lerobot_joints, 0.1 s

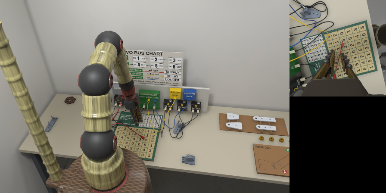R joints -10 25 51 78 -19 31 124, 566 46 116, -2 -17 -99, -99 15 0, 21. Torso joints 355. Base. Camera -543 -373 1264, 74 24 -63, 27 -96 -5
{"j1.pos": -9.6, "j2.pos": 25.0, "j3.pos": 50.8, "j4.pos": 77.5, "j5.pos": -18.5, "j6.pos": 30.8, "j7.pos": 124.3, "grip.pos": 16, "t1.pos": 354.8, "forward.pos": 0.0, "left.pos": 0.0, "turn_left.pos": 0.0}

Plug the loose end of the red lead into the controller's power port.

{"j1.pos": -8.4, "j2.pos": 26.6, "j3.pos": 52.3, "j4.pos": 76.4, "j5.pos": -17.7, "j6.pos": 30.1, "j7.pos": 132.1, "grip.pos": 16, "t1.pos": 354.8, "forward.pos": 0.0, "left.pos": 0.0, "turn_left.pos": 0.0}
